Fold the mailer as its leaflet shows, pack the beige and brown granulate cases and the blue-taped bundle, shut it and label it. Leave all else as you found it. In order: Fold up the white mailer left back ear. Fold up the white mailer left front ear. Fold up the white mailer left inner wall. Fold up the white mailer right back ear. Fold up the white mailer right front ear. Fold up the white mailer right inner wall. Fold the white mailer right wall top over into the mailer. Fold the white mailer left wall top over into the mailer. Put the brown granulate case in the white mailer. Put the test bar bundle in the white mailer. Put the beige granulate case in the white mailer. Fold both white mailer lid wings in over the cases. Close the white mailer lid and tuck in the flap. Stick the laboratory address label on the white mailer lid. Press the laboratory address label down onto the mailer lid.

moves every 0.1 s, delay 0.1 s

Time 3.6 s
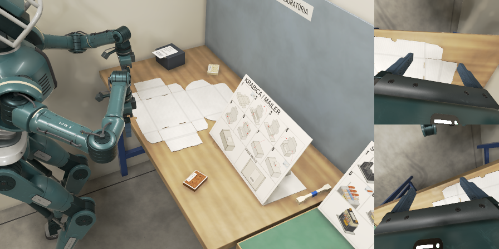C541 R445752542500600500471500596110e441707468 L436755630499600500471499596110e376729664

hold
R500497500 L500497500
R500491500e500491500 L500491500e500491500
R500482500e500482500 L500482500e500482500
R500476500e500477500 L500475500e501477500
R500474500e501477500 L500474500e502477500
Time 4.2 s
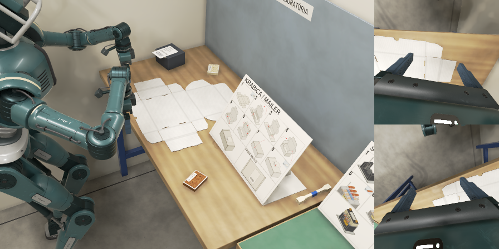C541 R445746542500600500471500596110e441703468 L436749630499600500471499596110e376726664

R500477500e500479500 L500478500e501479500
R500480500e500480500 L500480500e500480500
R500482500e500481500 L500482500e499481500
R500487500e499483500 L500486500e498482500
R500494500e499490500 Le498489500
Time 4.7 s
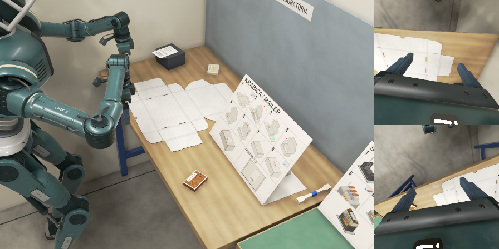C541 R446735542500600500471500596110e441692468 L436738630500600500471500596110e377714664

hold
hold
hold
hold
hold
B502497502
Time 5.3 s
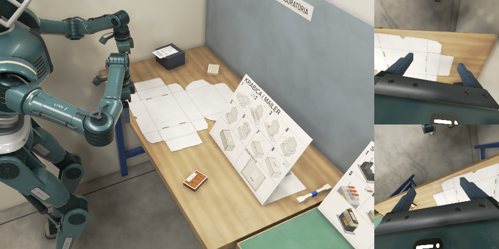C541 R445734542500600500471500596110e441689468 L436737630499600500471499596110e376712665

B507492506
B512486509
B516481513
B519476516
B523472519
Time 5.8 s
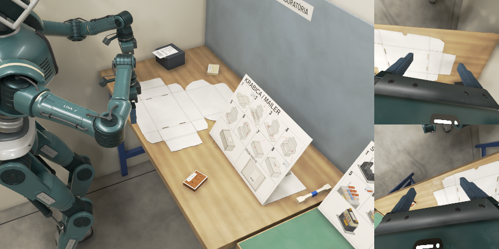C541 R453734541500600500468500595110e449689467 L440737629499600500469500595110e379712662

B526468521
B528466523
B529464524
B530464524
B530464525
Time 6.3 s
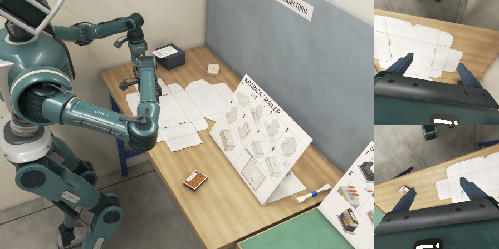C541 R472734537500600500461500592110e473689463 L452737624499600500461500592110e388712652

B529465524
B528466523
B526468522
B523472520
B520476516
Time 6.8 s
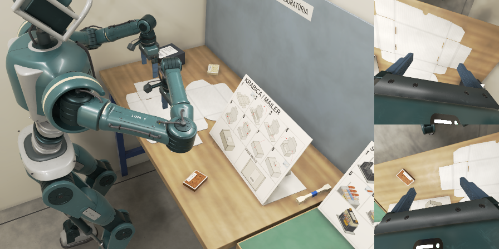C541 R492734536499600500453500588110e500689462 L465737620499600500453499588110e399712643

B517480513
B512485510
B508490507
hold
hold
